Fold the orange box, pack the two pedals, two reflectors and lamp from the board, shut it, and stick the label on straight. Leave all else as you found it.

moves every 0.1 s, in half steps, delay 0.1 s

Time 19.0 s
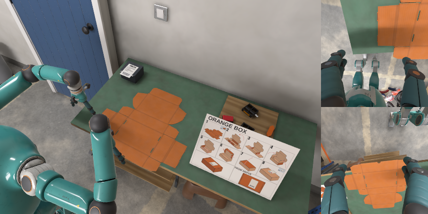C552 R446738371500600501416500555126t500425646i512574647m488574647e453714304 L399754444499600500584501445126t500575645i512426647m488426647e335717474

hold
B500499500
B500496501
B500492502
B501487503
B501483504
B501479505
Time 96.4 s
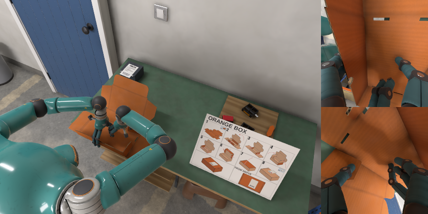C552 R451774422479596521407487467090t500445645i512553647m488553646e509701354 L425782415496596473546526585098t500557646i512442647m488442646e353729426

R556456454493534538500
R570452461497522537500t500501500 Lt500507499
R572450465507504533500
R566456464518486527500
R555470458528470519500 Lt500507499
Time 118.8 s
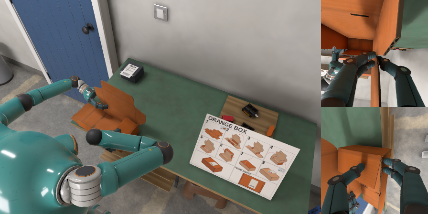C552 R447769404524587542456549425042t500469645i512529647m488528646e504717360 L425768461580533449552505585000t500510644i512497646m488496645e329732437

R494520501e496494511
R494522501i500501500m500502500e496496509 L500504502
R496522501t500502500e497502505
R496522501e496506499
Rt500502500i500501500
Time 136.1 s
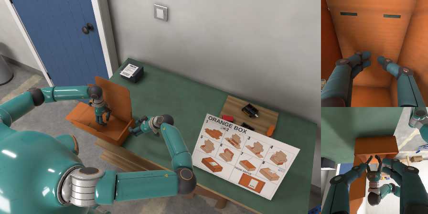C552 R467756416442574533453502412036t500473646i512526646m488526646e523697327 L421777443507600495547501588034t500526647i512475648m488475648e341722443

R429508474474502444500 L438424484501522484500m500478498
R427512503476502450500 L426448476504542469500i500487498
R425514532478502460500 L417470472506554460500t500504499
R427512552480502471500 L418480470505560456500
R431512561481502477500e416502629 L422486469505562454500m500499500
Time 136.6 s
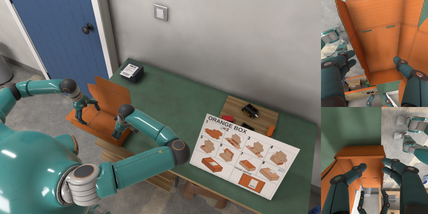C552 R448759415481597515453504412036t500473646i512526646m488526646e512695359 L403761437530595494570482569089t500554646i512447647m488448646e308717440

R433516563481500479500e407500617 L425490470507560456500
R450536555487500486500e423514581 L446512486506540468500
R473560540e451532541 L472540504
R493572536498500500500 L489556515500504498500
R497572537 L493560516
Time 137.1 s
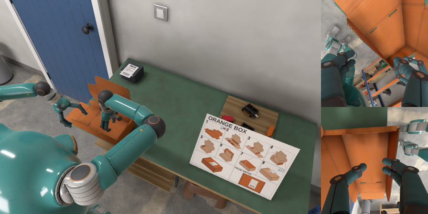C552 R436769429493600503453500412036t500473646i512526646m488526646e494700378 L390764433551584483582459541090t500554646i512447647m488447646e287716428

R505566544497500505500 L491562516
R513560546493500506500 L489560515
R515552536493500504500 L492540510
R508544519496500503500
R503528505
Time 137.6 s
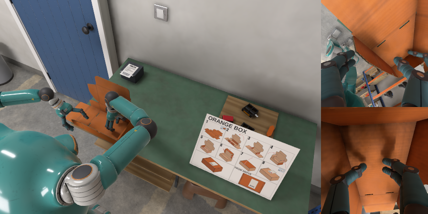C552 R438785439490599498453493412036t500473645i512526646m488526646e486708382 L388777436551584482582459540090t500554646i512447647m488447646e287721425

hold
Rt500497501
hold
Rt500496501
Rt500495502
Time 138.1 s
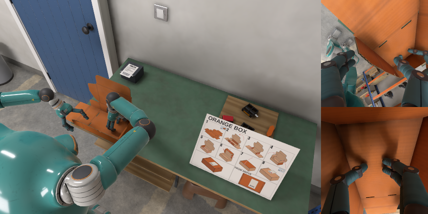C552 R438785440490600500453495412033t500475644i512526646m488526646e487708382 L388777436551584482582459541090t500554646i512447647m488447646e287721425

hold
Rt500495502 L503498504
Rt500494503
hold
Rt500493503
hold
